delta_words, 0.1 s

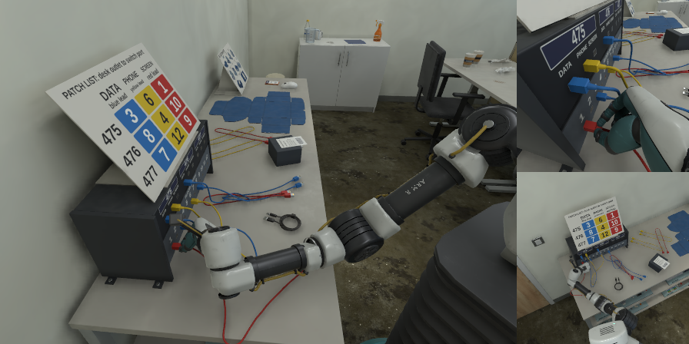R -199 596 505, -64 77 8, 12 0 99, 0, tips 14 37 123, 16 56 125, 7 44 70, -10 41 62, -21 40 57. Base. Camera 683, 0 58 81, 100 0 0

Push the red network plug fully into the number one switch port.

R right 3 up 2 tipaway 0 open 11t501490501i499511501m500500502r500499503l500500502 B500500500
